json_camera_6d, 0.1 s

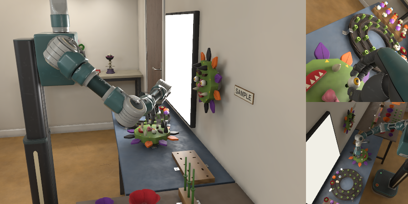R -11 99 1500, 1 96 27, -44 -24 87, 18, tips 15 30 124, 24 63 125, 6 63 125, -10 42 56, -22 41 51. Base. Camera 626, -1 -96 -28
{"arm": {"position": [-0.011, 0.099, 1.500], "rotation": [-0.900, 0.126, -0.418, -0.436, -0.244, 0.866], "gripper": 0.018, "thumb": [0.015, 0.030, 0.124], "index": [0.024, 0.063, 0.125], "middle": [0.006, 0.063, 0.125], "ring": [-0.010, 0.042, 0.056], "little": [-0.022, 0.041, 0.051]}, "base": [0.000, 0.000, 0.000]}

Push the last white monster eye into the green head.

{"arm": {"position": [-0.011, 0.100, 1.500], "rotation": [-0.900, 0.122, -0.419, -0.436, -0.247, 0.865], "gripper": 0.003, "thumb": [0.015, 0.042, 0.120], "index": [0.023, 0.057, 0.123], "middle": [0.006, 0.057, 0.122], "ring": [-0.010, 0.042, 0.057], "little": [-0.021, 0.041, 0.052]}, "base": [0.000, 0.000, 0.000]}
